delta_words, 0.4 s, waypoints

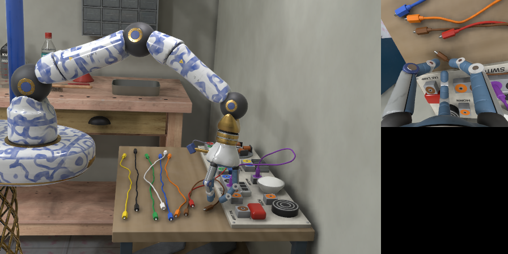R 100 523 1178, -13 98 -16, 63 21 75, 22, tips 0 -19 147, 16 10 147, -17 9 147. Base. Camera 562, 2 27 96, 100 -6 0

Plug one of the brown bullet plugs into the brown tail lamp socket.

R left 11 down 19 near 4 tipaway 0 open 1t500500500i500500500m500500500 B500500500
